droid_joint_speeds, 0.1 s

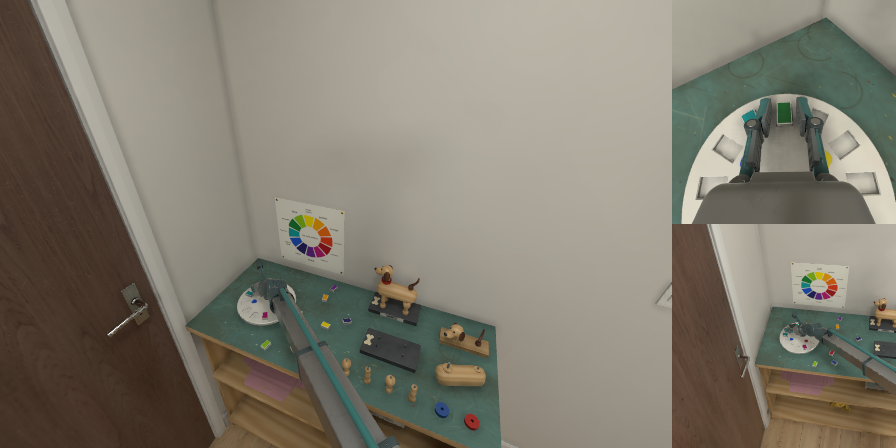R joints -49 78 254 256 23 -23 153, 770 878 36, 43 72 -55, 86 -51 1, 31. Torso joints 680. Base. Camera 38 205 894, 79 34 -51, 39 -92 0

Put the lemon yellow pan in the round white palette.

[0.03, 0.09, -0.019, -0.019, -0.01, -0.08, -0.07, 0.67, 0.000, 0.000, 0.000, 0.00]
